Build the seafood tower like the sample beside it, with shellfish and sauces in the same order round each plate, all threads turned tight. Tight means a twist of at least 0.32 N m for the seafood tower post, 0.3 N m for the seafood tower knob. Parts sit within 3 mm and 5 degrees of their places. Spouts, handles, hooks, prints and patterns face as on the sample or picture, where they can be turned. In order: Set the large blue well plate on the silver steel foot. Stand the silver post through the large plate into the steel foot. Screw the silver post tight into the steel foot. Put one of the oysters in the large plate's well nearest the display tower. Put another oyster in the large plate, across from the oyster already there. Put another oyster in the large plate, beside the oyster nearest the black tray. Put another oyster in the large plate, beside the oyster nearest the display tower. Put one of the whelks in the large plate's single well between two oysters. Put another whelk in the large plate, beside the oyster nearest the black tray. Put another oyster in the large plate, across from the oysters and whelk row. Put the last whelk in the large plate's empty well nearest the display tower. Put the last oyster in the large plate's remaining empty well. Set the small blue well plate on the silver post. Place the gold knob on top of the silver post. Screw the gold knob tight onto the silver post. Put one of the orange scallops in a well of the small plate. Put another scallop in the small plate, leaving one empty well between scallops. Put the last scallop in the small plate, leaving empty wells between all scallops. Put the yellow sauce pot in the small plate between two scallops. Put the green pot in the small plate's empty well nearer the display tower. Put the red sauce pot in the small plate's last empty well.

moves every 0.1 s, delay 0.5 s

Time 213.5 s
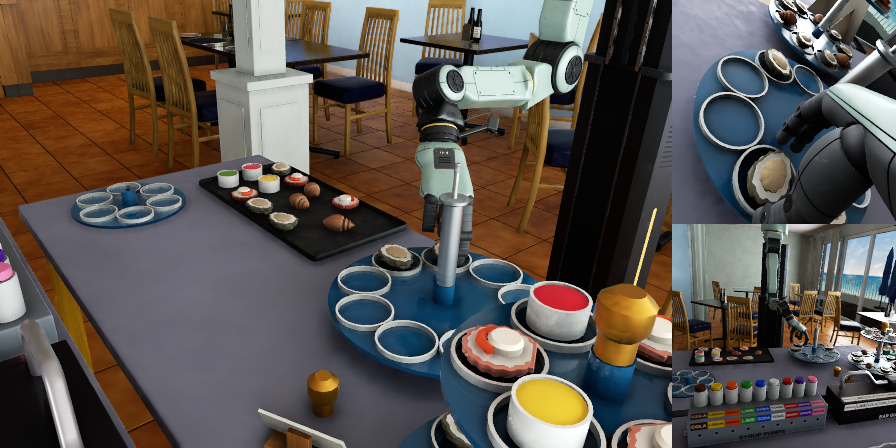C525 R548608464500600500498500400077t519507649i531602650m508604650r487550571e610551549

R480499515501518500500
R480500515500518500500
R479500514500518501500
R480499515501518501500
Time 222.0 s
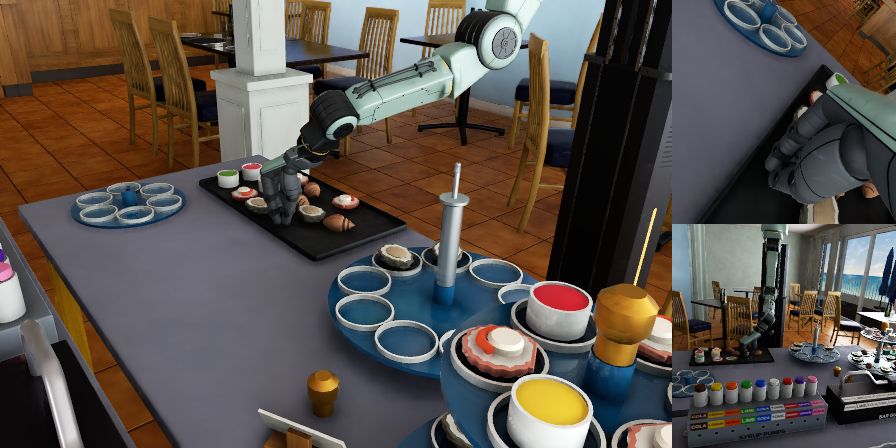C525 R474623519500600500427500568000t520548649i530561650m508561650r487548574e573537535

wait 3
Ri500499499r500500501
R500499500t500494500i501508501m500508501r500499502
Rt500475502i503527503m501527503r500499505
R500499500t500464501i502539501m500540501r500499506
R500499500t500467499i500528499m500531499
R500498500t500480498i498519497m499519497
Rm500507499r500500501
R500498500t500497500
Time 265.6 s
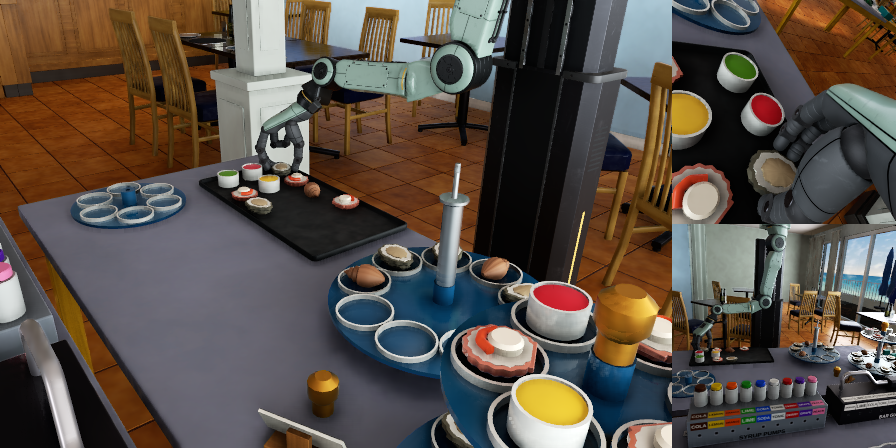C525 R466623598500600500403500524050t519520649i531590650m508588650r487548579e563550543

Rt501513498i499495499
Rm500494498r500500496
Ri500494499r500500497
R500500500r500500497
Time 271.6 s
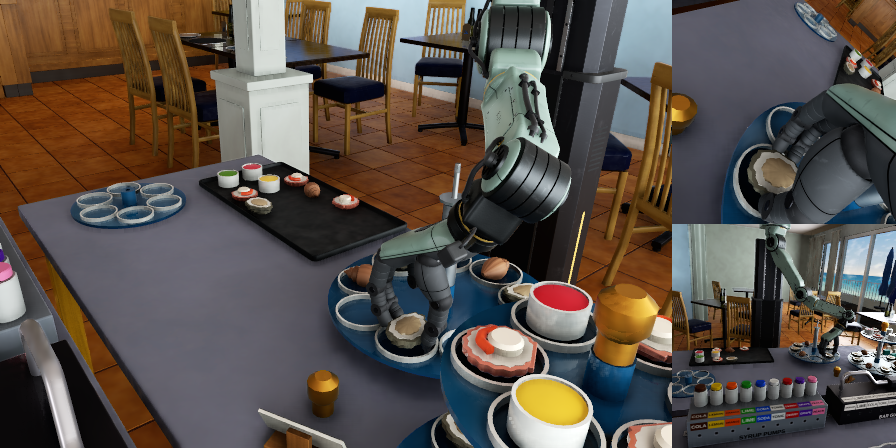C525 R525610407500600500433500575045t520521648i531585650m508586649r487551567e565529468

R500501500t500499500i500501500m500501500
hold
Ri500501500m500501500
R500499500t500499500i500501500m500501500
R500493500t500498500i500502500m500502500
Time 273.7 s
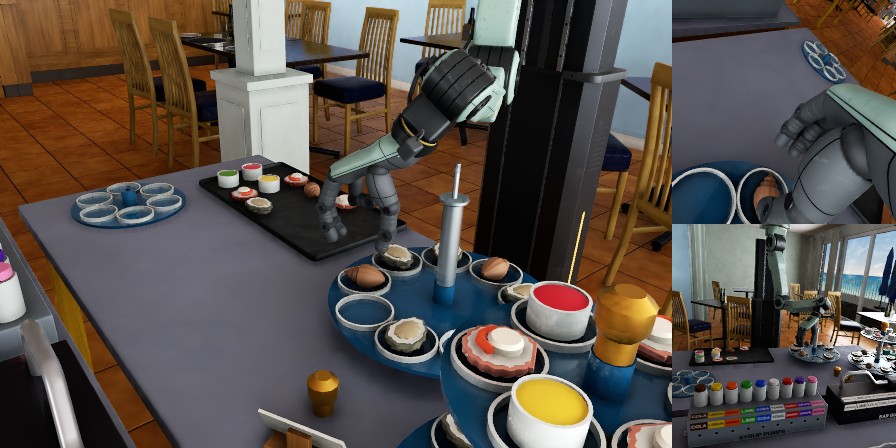C525 R508594442500600500416500554058t519517648i531595650m508595650r487548579e568548506

R479489546500490501500
R479490545500490501500
R481492544501491501500
R483493542501491501500
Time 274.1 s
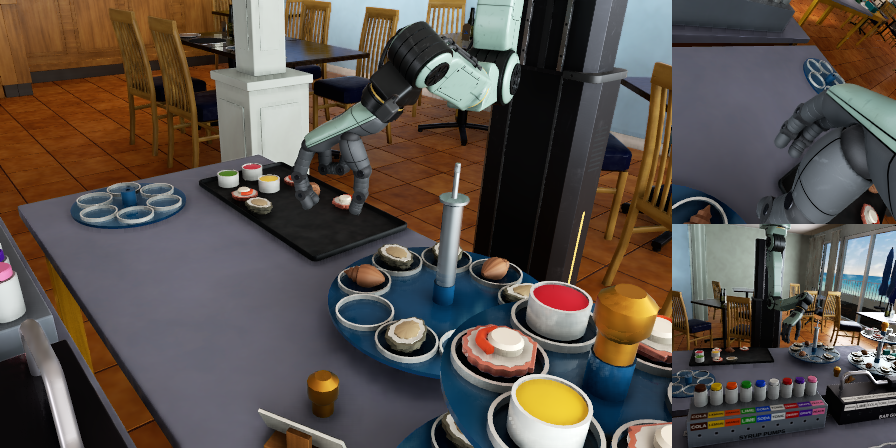C525 R499589460501600499409501541058t519517648i531595650m508595650r487548579e573552524

R484495540501491501500
R486497539501492501500
R488499539500492501500
R490501539500492501500
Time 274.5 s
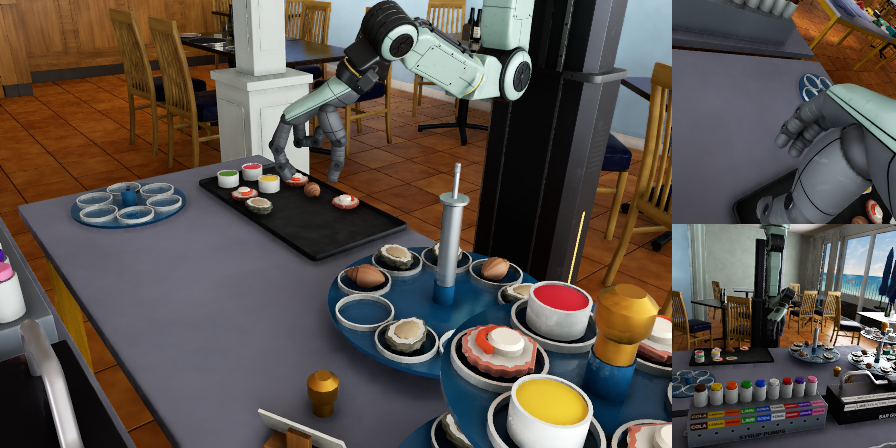C525 R489584483500600499403501524058t519517648i531595650m508595650r487548579e580552534

R491502539501492501500
R493506539501492500500
R495509540501492500500
R498512540501492500500
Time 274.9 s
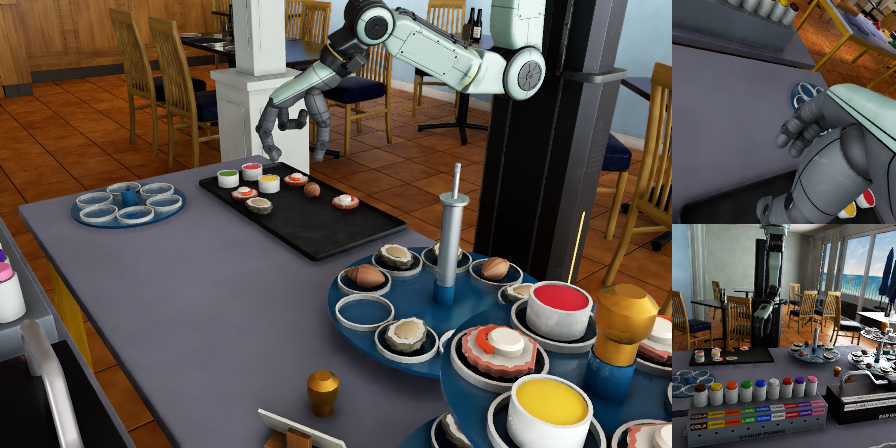C525 R482582501500600500400500510058t519517648i531595650m508595650r487548579e587552536

R502516540500493500500
R505520540500493500500
R509525540501492501500
R512529540501492501500
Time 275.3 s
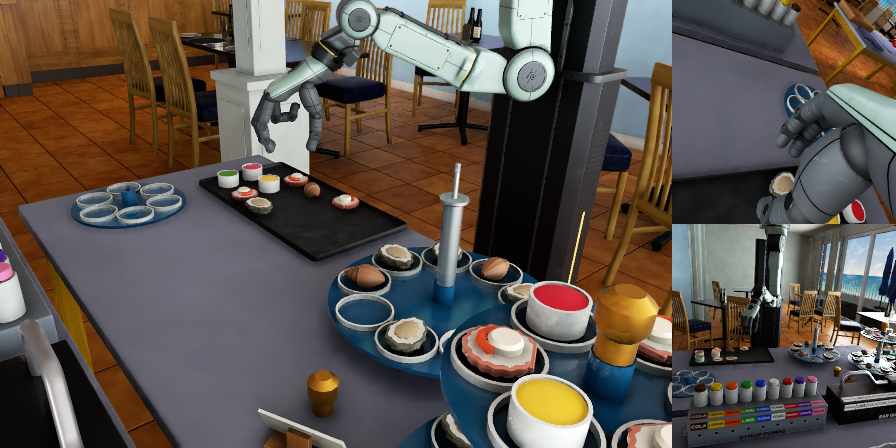C525 R479583517500600499400500498058t519517648i531595650m508595650r487548579e590551533

R513531539501493500500
R512531538501494500500
R511529533501494500500
R509526526501495499500
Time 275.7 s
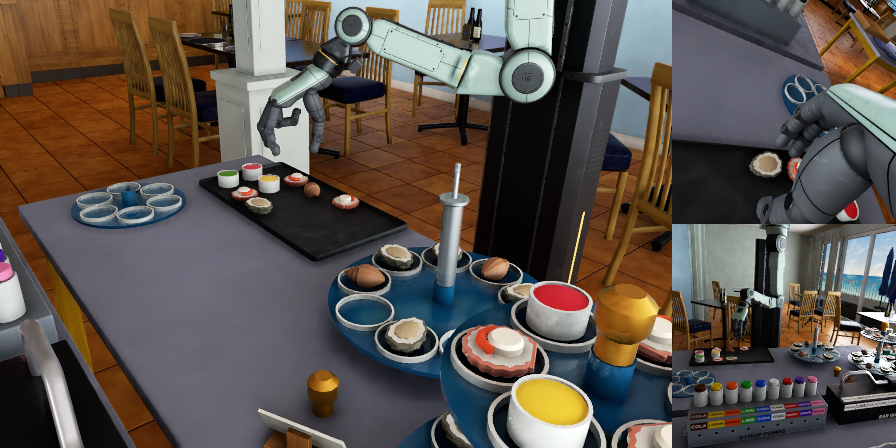C525 R479590535500600499401500486058t519517648i531595650m508595650r487548579e591551529

R506521517502497499500
R503514509501498500500
R501507503
R500502501
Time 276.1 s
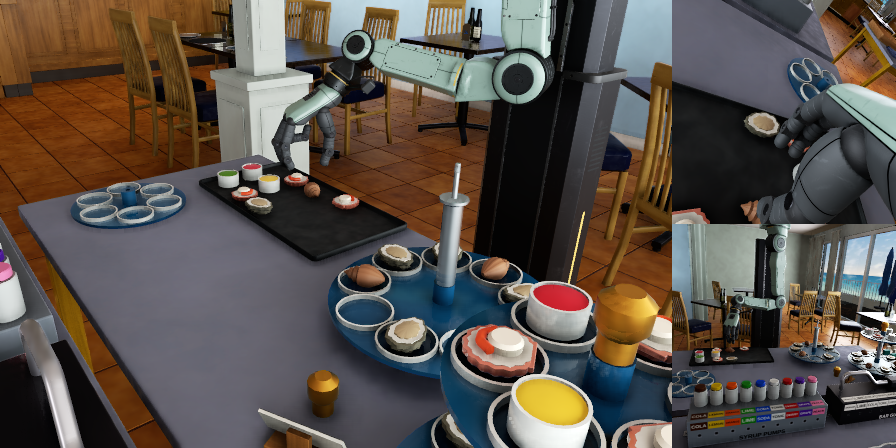C525 R485606554499600499403499474058t519517648i531595650m508595650r487548579e589551525

hold
hold
R501504500501501500500t500502500i500498500m500498500
R501508500501502500500t500505500i500495500m500495500
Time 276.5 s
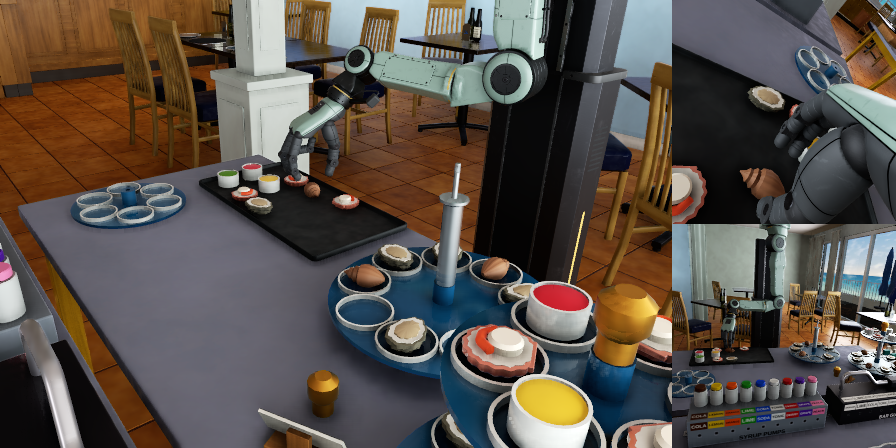C525 R488614561499600499405499470058t519517648i531595650m508595650r487548579e585552526

R501509499500502500500
R500510499t500505500i500495500m500495500
R500511500t500504500i500495500m500495500
R500511501t500504500i500495500m500495500
R500509500t500503500i500495500m500495500
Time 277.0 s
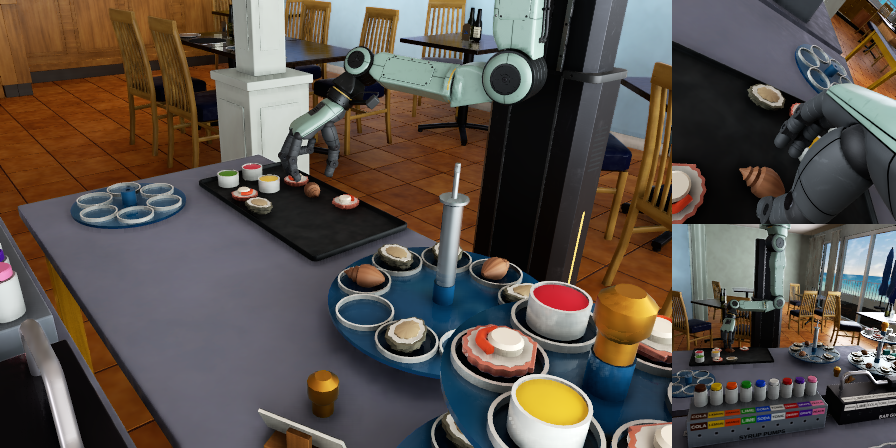C525 R488615561500600500405500470058t519517648i531594650m508595650r487548579e585552526

R500508500t500504500i500495500m500495500
R500505500t500504500i500495500m500495500
Rt500504500i500495500m500495500
Rt500504500i500495500m500495500
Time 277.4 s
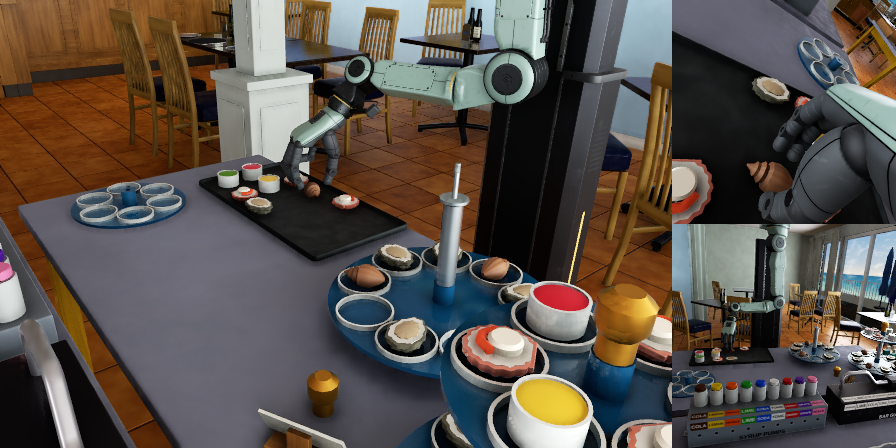C525 R488619561500600500404500472047t520522649i531589650m508589650r487548579e586552526

Rt500504500i500495500m500495500
Rt500499500i500495500m500501500
Ri500495500
Rt500502500i499500500m500498500
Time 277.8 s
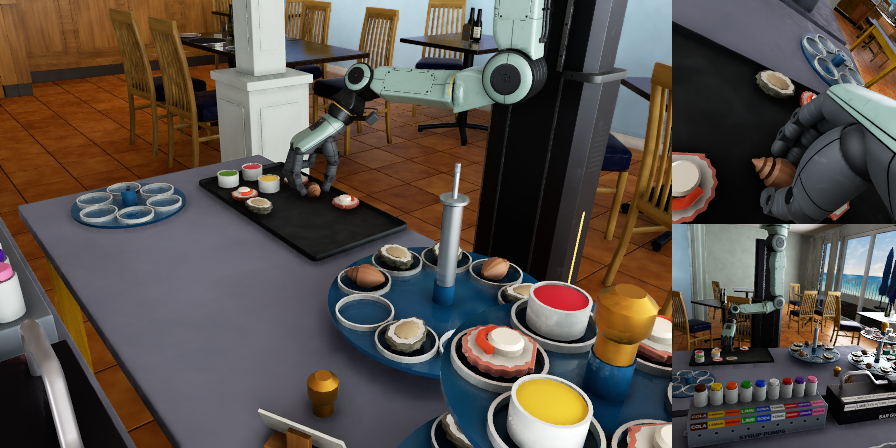C525 R488623561500600500404500472035t520527649i531582650m508582650r487548579e585552526

Rt500508499i499499499m500496499r500500499
Rt500510498i499499499m500495499r500500496
Rt500508498
Rt500508498i500497499r500500496
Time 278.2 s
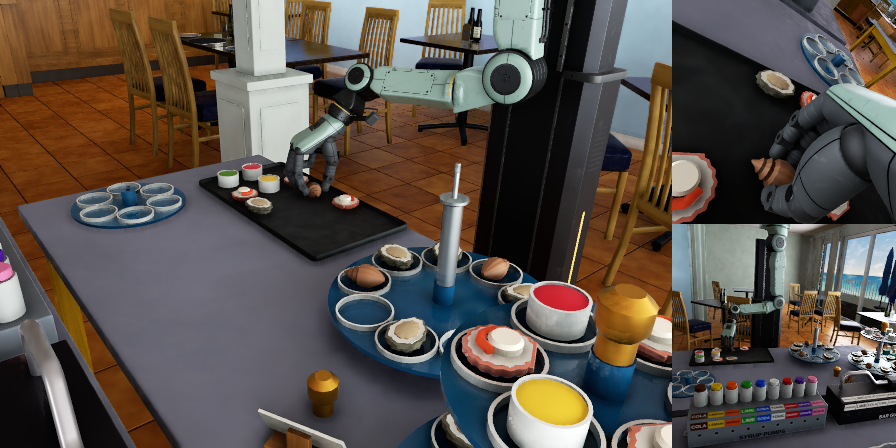C525 R488623561500600500404500472029t520529649i531576650m508579650r487548579e585552526

Rt500509498i500496499m500495498r500500497
R500499500r500500497
R500493499r500501497
R499486497t501510498r500501497
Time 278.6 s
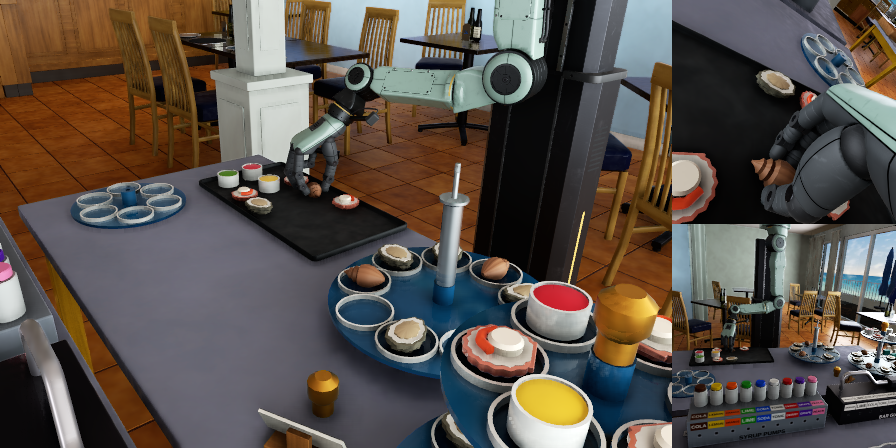C525 R488623561500600500404500472028t520530649i530575650m508579650r487549578e585552526

R496480488r500501497
R492477477500501500500r500501497
R489478465i499496499m500495498
R487479457500501500500t500512498m500494498r500501498
